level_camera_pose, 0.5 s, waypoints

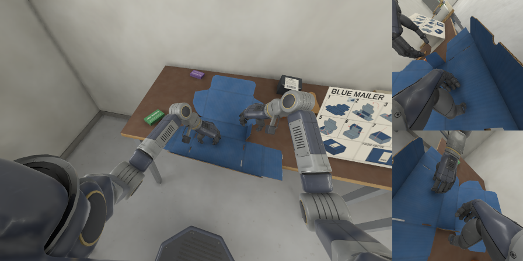R 238 531 446, 18 97 14, -79 6 61, 46, tips 15 16 124, 21 78 125, 4 78 126, -13 78 122, -27 80 109. L 57 640 436, 2 100 10, -100 2 5, 43, tips 15 -19 124, 21 -76 125, 4 -77 126, -12 -78 122, -28 -80 109. Base. Camera 1437, 0 78 62, 100 0 0
R560633361518597514421506561046t500500500i500500500m500500500r500500500l500500500 L514660359502600510400502505043t500500500i500500500m500500500r500500500l500500500 B500500500

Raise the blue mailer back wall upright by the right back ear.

R562634359524595520410513543046t500501500i500499500 L514663358503600509400502505045t500502500i500499500 B501500500
